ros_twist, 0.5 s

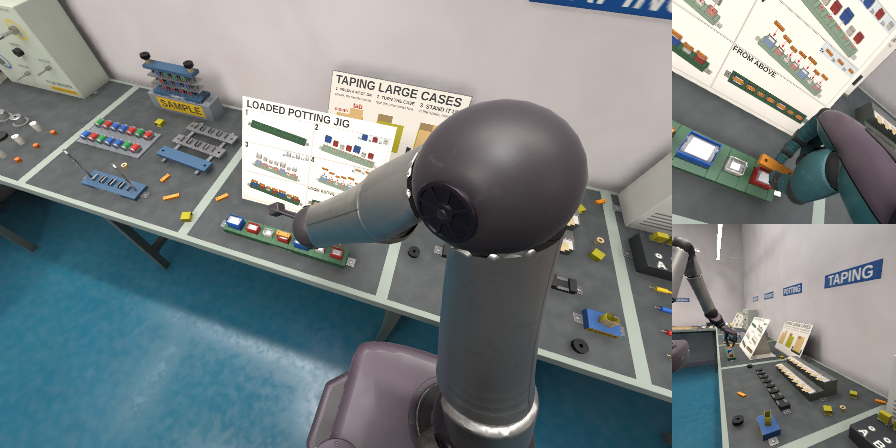R 362 313 97, -4 0 -100, 99 -10 -4, 2, tips 15 33 125, 16 57 126, 6 44 71, -10 40 63, -21 39 57. Base. Head 20 57. Camera 7 179 742, 52 18 -84, 34 -94 0

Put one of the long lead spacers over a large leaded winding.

twist: {linear: {x: -0.005, y: 0.135, z: -0.021}, angular: {x: 0.01, y: 0.02, z: 0.15}}
gripper: {position: 0.000}
thumb: {thumb_x: 0.000, thumb_y: 0.000, thumb_z: 0.000}
index: {index_x: 0.000, index_y: 0.000, index_z: 0.000}
middle: {middle_x: 0.000, middle_y: 0.000, middle_z: 0.000}
ring: {ring_x: 0.000, ring_y: 0.000, ring_z: 0.000}
little: {little_x: 0.000, little_y: 0.000, little_z: 0.000}
cmd_vel: {linear: {x: 0.000, y: 0.000}, angular: {z: 0.000}}
head: {pan: 0.00, tilt: 0.00}
